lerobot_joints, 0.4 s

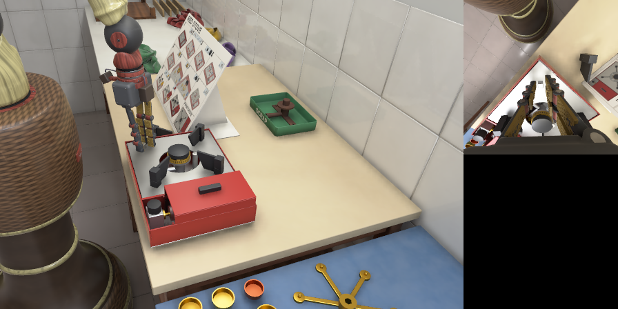R joints 14 -6 47 116 -4 18 22, 393 -97 81, 7 -4 -100, 54 84 0, 21. Torso joints 250. Base. Camera 473 -925 632, 15 80 -58, 99 -15 5
{"j1.pos": 14.2, "j2.pos": -5.8, "j3.pos": 46.9, "j4.pos": 116.4, "j5.pos": -4.2, "j6.pos": 17.9, "j7.pos": 22.1, "grip.pos": 16, "t1.pos": 250.1, "forward.pos": 0.0, "left.pos": 0.0, "turn_left.pos": 0.0}

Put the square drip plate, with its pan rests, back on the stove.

{"j1.pos": 14.6, "j2.pos": -4.9, "j3.pos": 46.4, "j4.pos": 115.8, "j5.pos": -2.6, "j6.pos": 19.6, "j7.pos": 20.2, "grip.pos": 16, "t1.pos": 250.1, "forward.pos": -0.1, "left.pos": 0.0, "turn_left.pos": 0.0}
